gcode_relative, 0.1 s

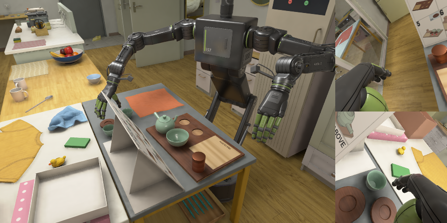R 612 -304 846, -1 1 -100, 99 11 -1, 96, tips 16 -15 121, 21 108 123, 4 109 124, -13 109 121, -29 107 100. L 498 404 977, 0 0 -100, -100 -1 0, 96, tips 15 12 123, 21 -104 125, 4 -106 126, -12 -107 122, -28 -104 102. Base. Camera 1184 562 1444, -65 -55 -52, -63 78 -3

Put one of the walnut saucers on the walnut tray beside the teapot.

T1 G91 G1 X2.9 Y-5.3 Z-8.1
